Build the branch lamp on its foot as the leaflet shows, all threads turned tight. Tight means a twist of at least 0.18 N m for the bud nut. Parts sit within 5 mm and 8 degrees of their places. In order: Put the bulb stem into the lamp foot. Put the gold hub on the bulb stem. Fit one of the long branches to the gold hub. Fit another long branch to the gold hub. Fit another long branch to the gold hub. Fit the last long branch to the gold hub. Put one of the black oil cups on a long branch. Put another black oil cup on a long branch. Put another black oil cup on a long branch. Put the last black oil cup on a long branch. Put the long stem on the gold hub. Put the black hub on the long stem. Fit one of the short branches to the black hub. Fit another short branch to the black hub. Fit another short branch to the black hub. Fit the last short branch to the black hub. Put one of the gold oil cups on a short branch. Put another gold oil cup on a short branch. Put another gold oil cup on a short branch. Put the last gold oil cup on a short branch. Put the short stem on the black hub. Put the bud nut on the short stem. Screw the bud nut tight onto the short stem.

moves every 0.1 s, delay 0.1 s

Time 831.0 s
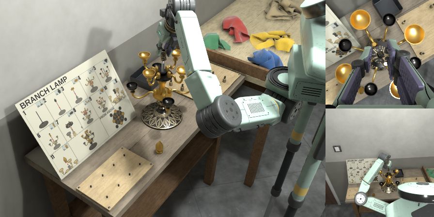C541 R502672529480588543591500542025e539662427

R500505500
R500505500
R500504500
R500505500
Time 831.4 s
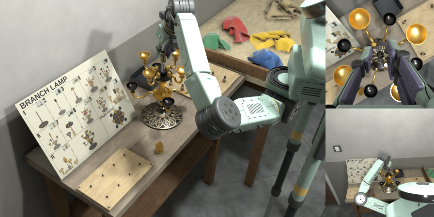C541 R502675529480588543591500542025e539663426

R500505500e498505500
R500506500
R500506500
R500506499
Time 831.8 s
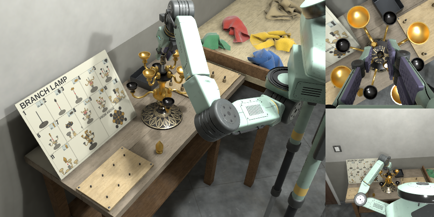C541 R502677529480588543591500542025e538664426

R500505500
R500504500
hold
hold
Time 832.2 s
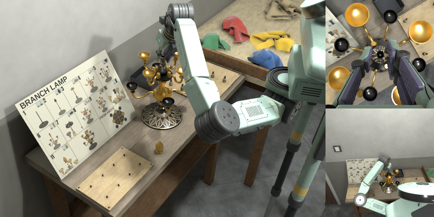C541 R502679529480588543591500542025e538666425

hold
R500508500
R500516500
R500518500
R500513500
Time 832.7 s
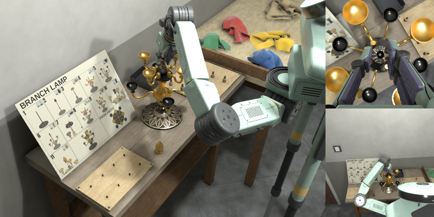C541 R502683529480588543591500542025e538668424

R501508500
hold
hold
hold
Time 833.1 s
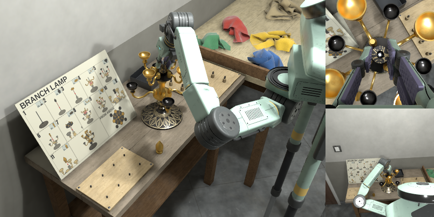C541 R502686529480588543591500542025e538669424

R500500500499500500512
hold
hold
hold
hold
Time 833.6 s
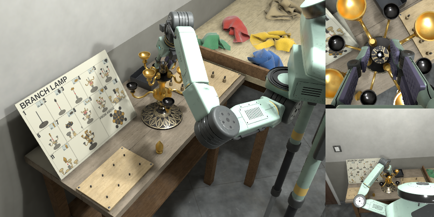C541 R502686529480588542591501542037e538669424

hold
R501496498
R502489494
R504480489500499500500
R505472484
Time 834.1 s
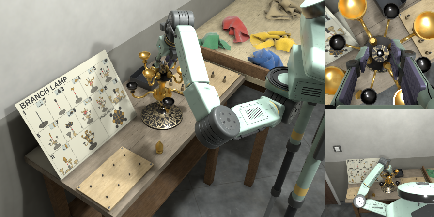C541 R503684528480588542591501542037e539668423

R507471474498494499500
R508476461496487497500
R510485449494479495503
R511497440492473493500
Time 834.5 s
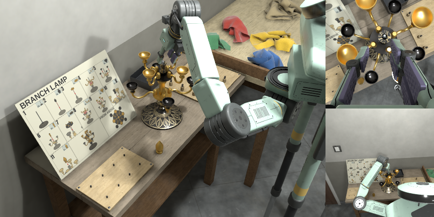C541 R505673517477590538586500551037e546662419

R509512438491469492504
R506525442491467490500
R501538449493466489500
R496549459494467488500
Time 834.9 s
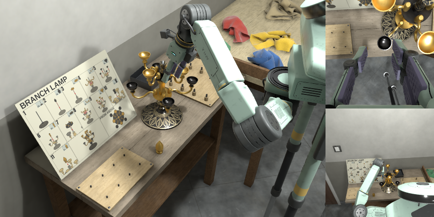C541 R509677492476596517557500582043e563657410

R491556470495468488500
R487560481497470489500
R487560489499474490503e487510501
R487558496499478492500e482514502
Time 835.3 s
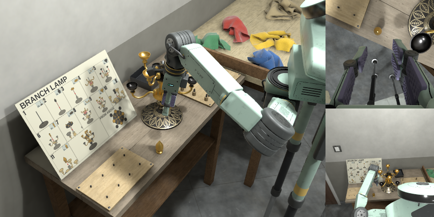C541 R505703477491600501508500600043e565659408

R489552500500482494500
R492542502500487496500
R495531502501492497500
R498523502
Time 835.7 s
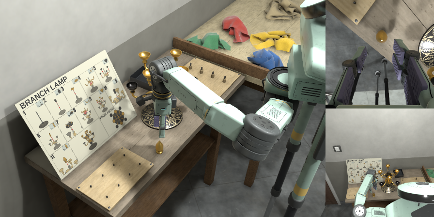C541 R501721477499600499486500599046e560663409

R499514501500499500500
R500505500
hold
hold
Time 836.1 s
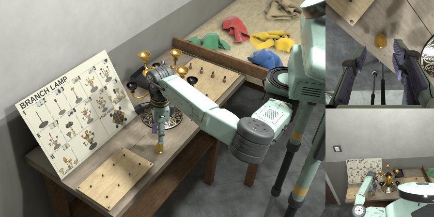C541 R500728477501600500482500598046e558666409

R500500500
R500504500
R501510501
R501515502
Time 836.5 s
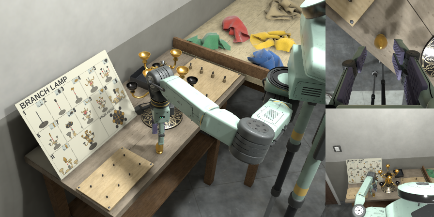C541 R500729477500600500482500598046e558666409

R500519501
R500521501501500501500
R501523501
R500519500
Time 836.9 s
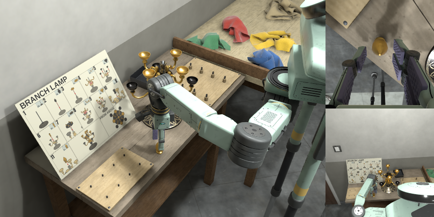C541 R500737478500600500482500598046e557669408

R500514500
R500509500
hold
hold
